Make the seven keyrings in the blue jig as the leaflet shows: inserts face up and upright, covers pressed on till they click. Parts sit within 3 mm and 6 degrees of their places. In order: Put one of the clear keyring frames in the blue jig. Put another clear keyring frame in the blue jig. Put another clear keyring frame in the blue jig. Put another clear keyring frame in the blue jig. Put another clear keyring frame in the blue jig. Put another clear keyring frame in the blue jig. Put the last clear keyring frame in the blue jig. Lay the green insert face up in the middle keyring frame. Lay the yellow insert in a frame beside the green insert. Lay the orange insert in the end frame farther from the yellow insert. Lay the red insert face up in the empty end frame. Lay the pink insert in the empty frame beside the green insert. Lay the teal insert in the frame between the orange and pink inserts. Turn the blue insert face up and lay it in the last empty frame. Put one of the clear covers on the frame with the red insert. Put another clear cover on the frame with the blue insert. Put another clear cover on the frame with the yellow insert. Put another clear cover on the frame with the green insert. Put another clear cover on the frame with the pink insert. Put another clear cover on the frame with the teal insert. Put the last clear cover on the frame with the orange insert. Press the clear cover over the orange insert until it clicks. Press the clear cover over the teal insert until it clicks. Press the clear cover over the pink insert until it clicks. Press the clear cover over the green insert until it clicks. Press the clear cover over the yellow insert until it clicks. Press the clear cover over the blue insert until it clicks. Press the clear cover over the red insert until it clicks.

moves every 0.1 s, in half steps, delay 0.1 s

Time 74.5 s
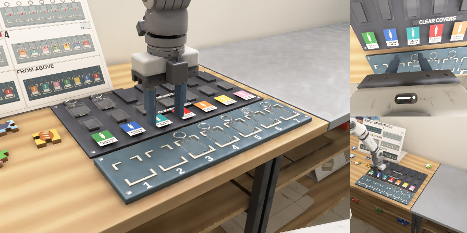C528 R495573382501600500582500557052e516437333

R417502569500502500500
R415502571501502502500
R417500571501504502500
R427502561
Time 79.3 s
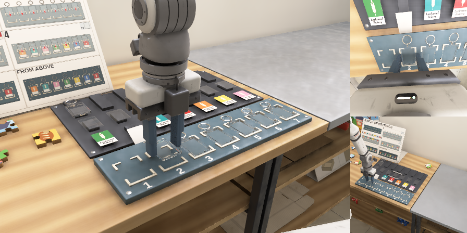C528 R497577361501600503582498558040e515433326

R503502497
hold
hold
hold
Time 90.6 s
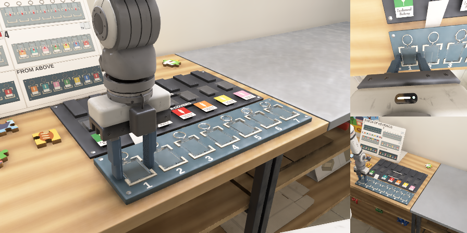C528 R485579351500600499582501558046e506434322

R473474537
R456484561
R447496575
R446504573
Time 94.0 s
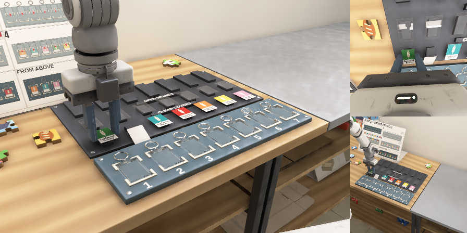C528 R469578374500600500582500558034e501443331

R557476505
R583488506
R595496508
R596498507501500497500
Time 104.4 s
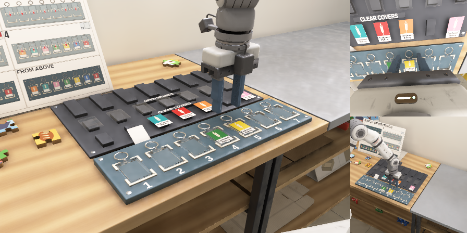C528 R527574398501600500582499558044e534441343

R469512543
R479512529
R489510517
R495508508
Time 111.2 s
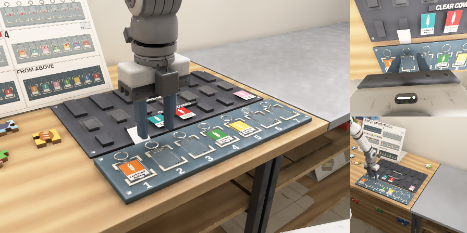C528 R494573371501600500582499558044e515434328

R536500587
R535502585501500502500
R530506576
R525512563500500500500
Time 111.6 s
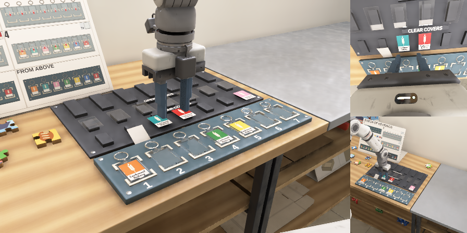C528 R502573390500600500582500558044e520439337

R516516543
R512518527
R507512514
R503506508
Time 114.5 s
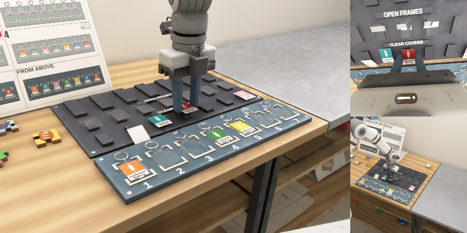C528 R509576401500600500582500558034e523445345

R583488506
R595496508
R596498505
R596500505501500497500
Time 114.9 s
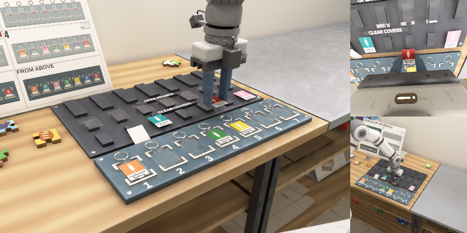C528 R526573402500600500582500558034e532442344

R596500507
R595500508
R595500508501500497500
R583504506
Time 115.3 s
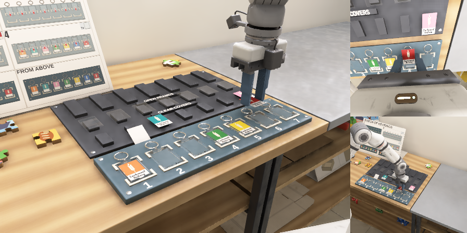C528 R549574403501600501582499558034e546442344

R570510504
R548516504
R533518503
R517514500
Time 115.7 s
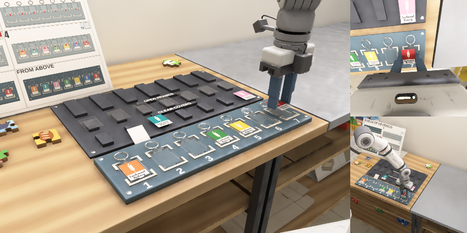C528 R560576404501600501582499558034e551444346

R508508499
hold
hold
R500500500
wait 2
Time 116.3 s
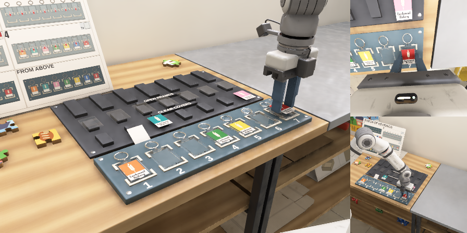C528 R561578404502600501582498558034e552445347

R500502500
R500506500
R500506500
R500504500
hold
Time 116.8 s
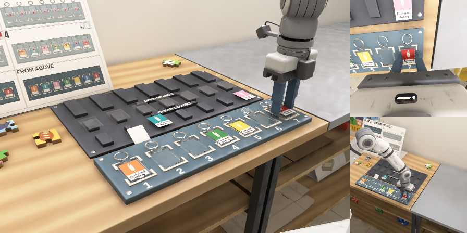C528 R561579404502600501582498558034e552445347

hold
hold
R500500500500500500510
hold
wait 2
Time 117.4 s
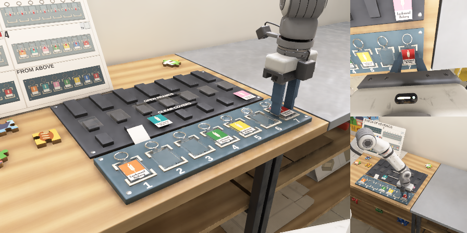C528 R561579404502600501582498558039e552446348

hold
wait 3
R500490500
R497480503
R485476518
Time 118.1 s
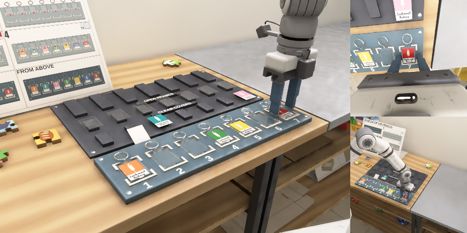C528 R561578404502600501582498558044e552445347

R471480538
R456490559498500501500
R447498571499500503500
R448504568499500503500
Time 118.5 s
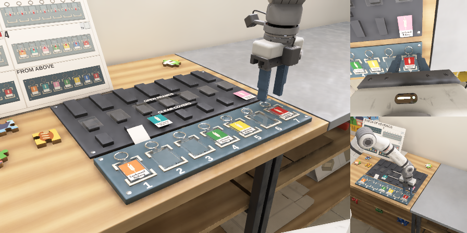C528 R554574413501600500582499558044e549446349

R457506556
R468510541
R481514528
R489512517
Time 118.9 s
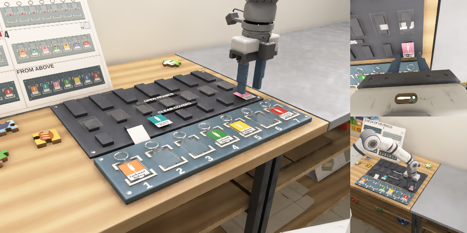C528 R546576425501600499582500558044e545454355

R494506507
R497500503
hold
hold
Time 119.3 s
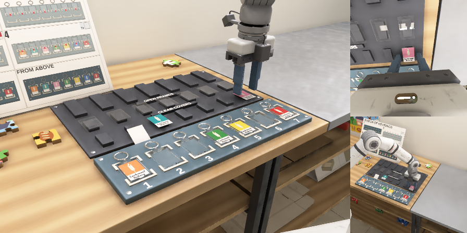C528 R545577426500600500582500558044e544456357

hold
R499504498
R499508498
R500512500
R500510500
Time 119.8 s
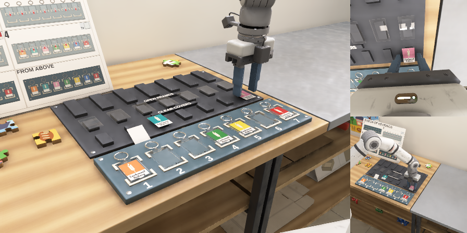C528 R545579426500600500582500558044e544457357

R500508500
hold
R500502500
hold
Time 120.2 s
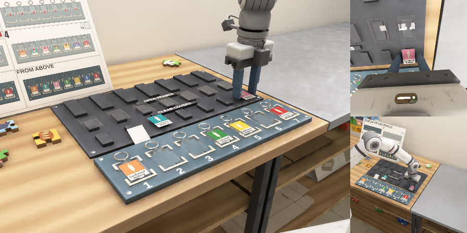C528 R545580426500600500582500558044e544458358

hold
hold
R502500499500500500489
hold
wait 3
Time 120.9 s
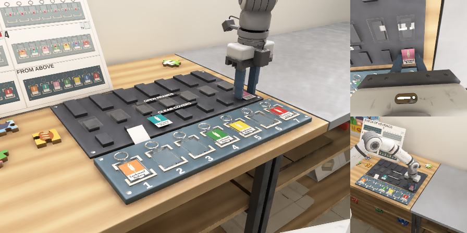C528 R545580426500600500582500558034e544458358

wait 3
R500490500
R499480496
R493468488
R484464474
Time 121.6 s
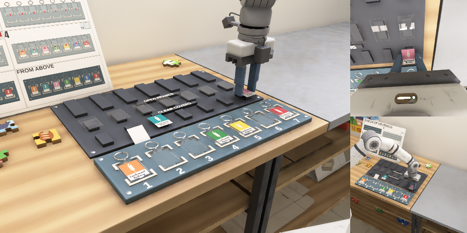C528 R545578426500600500582500558034e544457357

R471472449
R457486424
R451496414
R451498412
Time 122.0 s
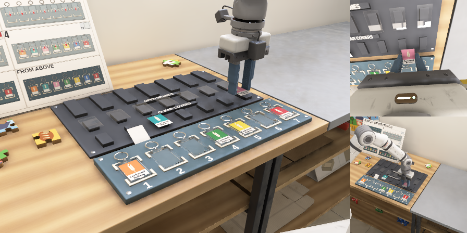C528 R538573414501600500582499558034e540448350

R451500412500500500500
R449500412
R449500412
R451500414499500498500
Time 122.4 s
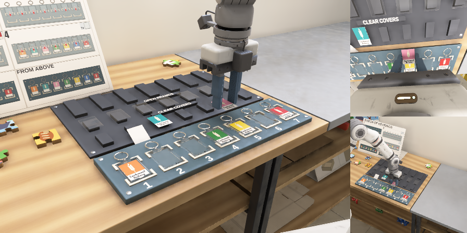C528 R526573395501600501582499558034e534440341

R451500414
R451500414
R457506424
R466512436
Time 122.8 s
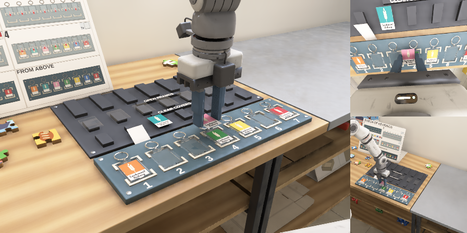C528 R516573377502600501582498558034e528434333

R475518456
R483520472
R491516486
R497508492
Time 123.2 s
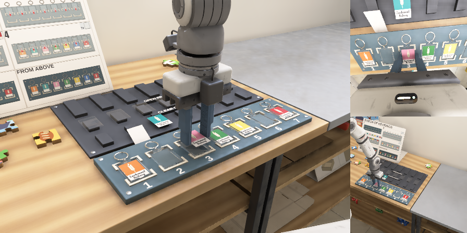C528 R511577369502600501582498558034e523434331

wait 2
R500500500
hold
R500500500
R500504500
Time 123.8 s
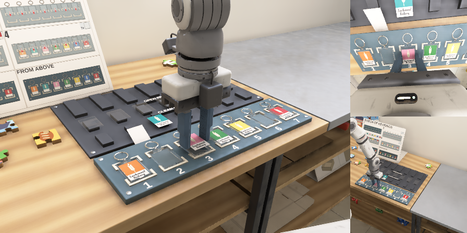C528 R510578368502600500582498558034e523434331

R500506500
R500506500
R500504500
hold
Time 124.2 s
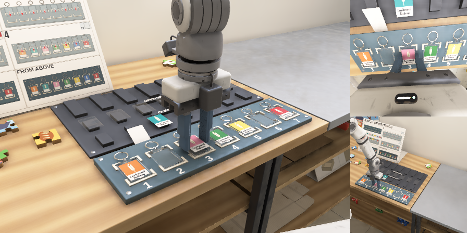C528 R510579368502600500582498558034e522435332

hold
hold
R500500500500500500510
hold
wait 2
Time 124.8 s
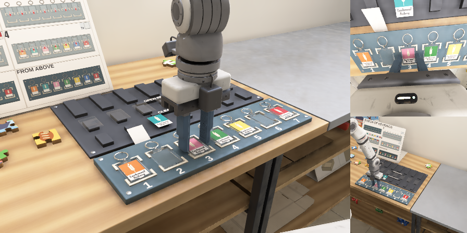C528 R510579368502600500582498558044e522435332

hold
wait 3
R500488500
R497478503
R484476521
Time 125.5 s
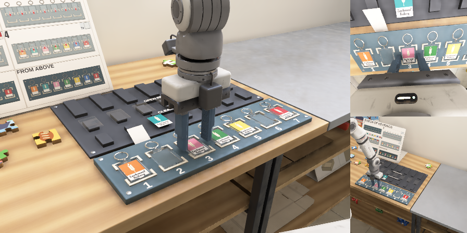C528 R510577368502600500582498558044e522434332

R470482541
R455490563
R447496575499500503500
R448502572
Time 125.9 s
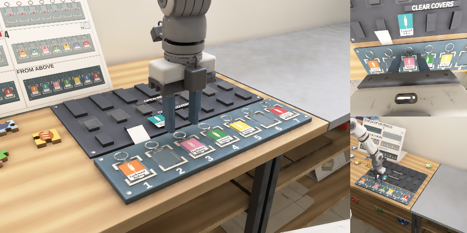C528 R503574378502600500582499558044e521435332

R456508561
R467512544
R479514529
R489512517
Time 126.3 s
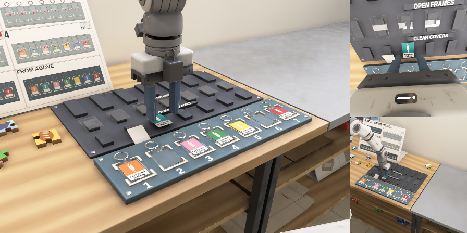C528 R495576390501600499582500558044e516442339

R495506508
R497502503
hold
hold
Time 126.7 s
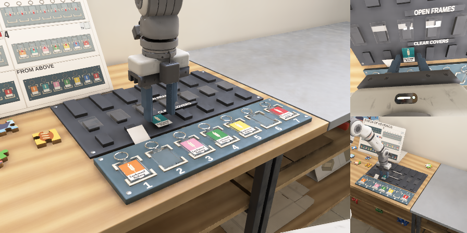C528 R494578392501600500582500558044e515444340

hold
R502504499
R500508500
R500510500
R499510498
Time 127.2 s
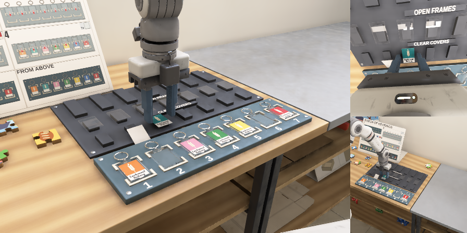C528 R494579392501600500582500558044e515444341

R501508497
R500506500
hold
R500500500
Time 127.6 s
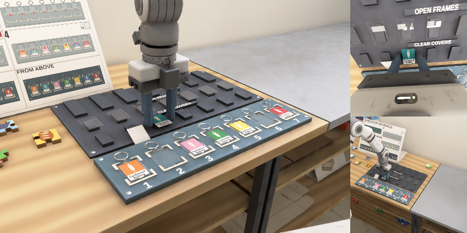C528 R494580392501600500582500558044e514445342

hold
hold
R500500500500500500489
hold
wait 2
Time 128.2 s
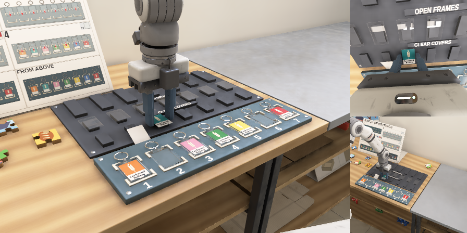C528 R494580392501600500582500558034e514446342

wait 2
R500492500
R501482497
R503474484
R505472468
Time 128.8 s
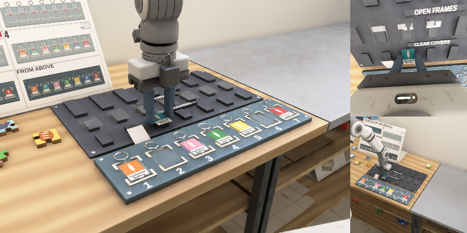C528 R494579392501600500582500558034e515444341

R507478444
R510490422
R512496410501500497500
R513500412
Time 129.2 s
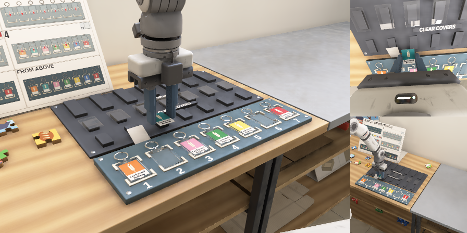C528 R495574381501600500582500558034e516438334

R512504421
R510508435
R506512453
R503514469
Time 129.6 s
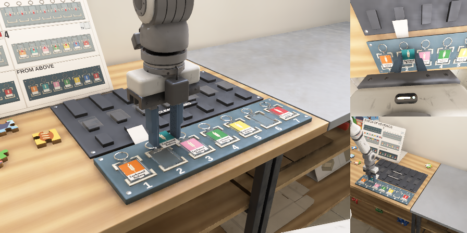C528 R497575364502600501582498558034e516433326

R502512482
R501506491
R500502496
hold
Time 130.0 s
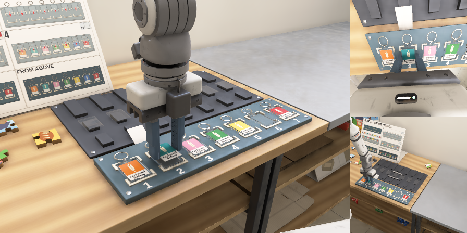C528 R498577360502600501582498558034e515433326

hold
R501504502
R501506502
R500506500
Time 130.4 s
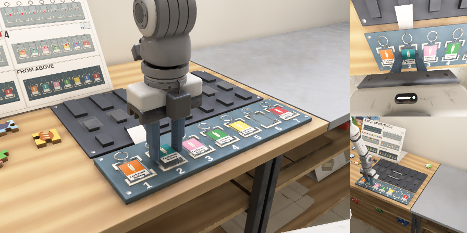C528 R498578359502600500582498558034e514433326

R500504500
hold
R500500500
hold
hold
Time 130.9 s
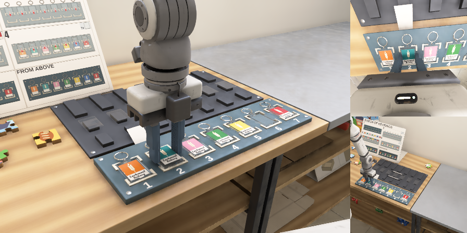C528 R498579359502600500582498558034e514434327

R500500500500500500510
hold
hold
hold
hold
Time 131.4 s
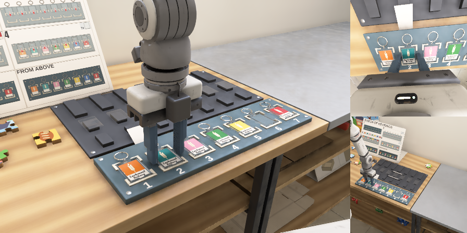C528 R498579359502600500582498558044e514434327

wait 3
R500492500
R500482500
R498474501494500496500
R497472503488500490500
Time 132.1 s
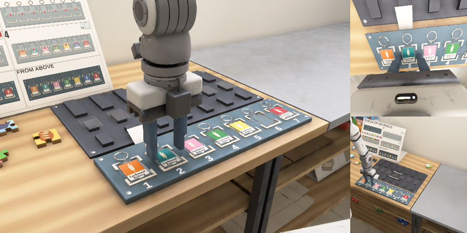C528 R498577359502600500582498558044e515433326

R490474514479500484500
R483478523474500482500
R479486529472500481500
R476492532472500481500
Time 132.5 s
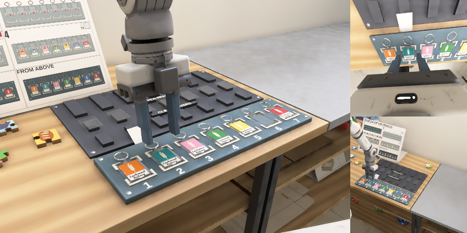C528 R495571363513598484581498558044e513434327

R476496532472502481500
R476496532473502480500
R476498532473500478500
R476498534471500479500
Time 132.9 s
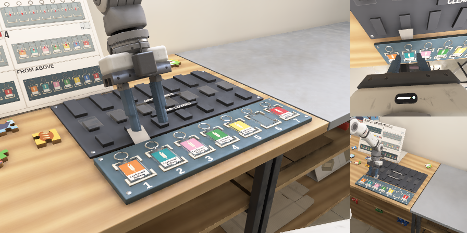C528 R490570370526590465582499558044e506445337

R476498534472500481500
R478498532472500481500
R478502532473500480500
R478508532473500480500
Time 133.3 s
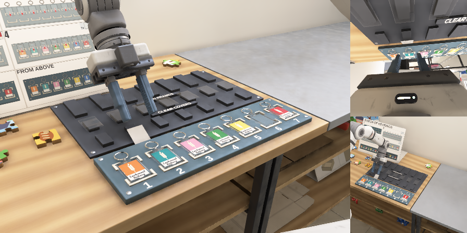C528 R485570377539575447582499558044e499461347

R482516526477500483500
R487520516483500487500
R493520509489500493500
R496516506
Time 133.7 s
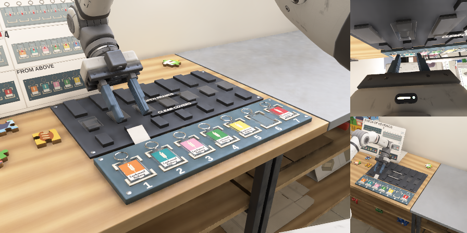C528 R482573382546562436582499558044e494480355

R499512503
hold
R500502500
hold
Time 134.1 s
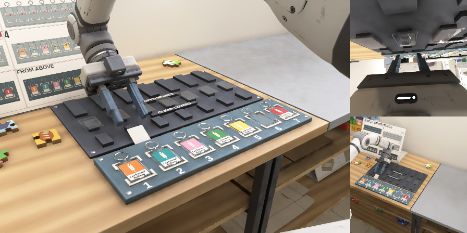C528 R481575383546561435582500558044e493484356

hold
R502502495
R504506492
R505508492
R507510491
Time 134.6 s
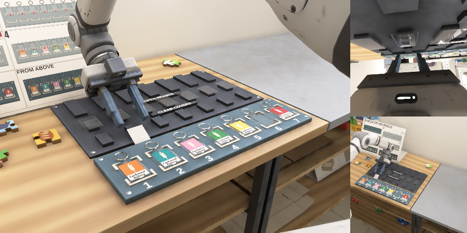C528 R482576382546561436582500558044e493483356

R509510488
R509510488
R507510489
R505508492
